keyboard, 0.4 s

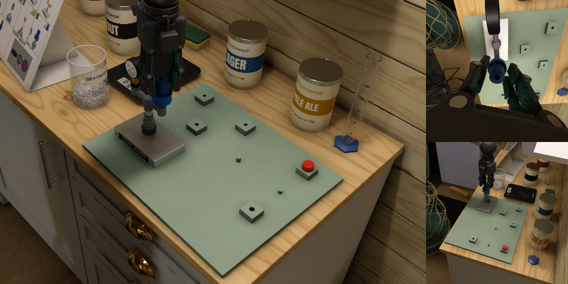R -64 612 843, -1 100 0, 92 1 39, 39. Camera 827, 4 68 74, 100 -6 0

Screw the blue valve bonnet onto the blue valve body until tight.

> w1 x22
